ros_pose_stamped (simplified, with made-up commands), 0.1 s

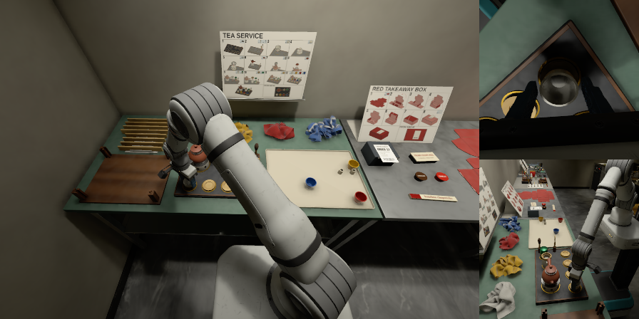R 475 396 56, 0 0 -100, 58 82 0, 60. Base. Camera 0 152 806, 63 1 -78, 2 -100 0
pose: {position: {x: 0.4750, y: 0.3961, z: 0.0563}, orientation: {x: -0.303, y: -0.953, z: 0.001, w: 0.001}}
gripper: {position: 0.0604}
base: {forward: 0.0000, left: 0.0000, turn_left: 0.000}

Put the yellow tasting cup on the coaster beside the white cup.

pose: {position: {x: 0.4753, y: 0.3932, z: 0.0780}, orientation: {x: -0.303, y: -0.953, z: 0.001, w: 0.001}}
base: {forward: 0.0002, left: 0.0000, turn_left: 0.000}
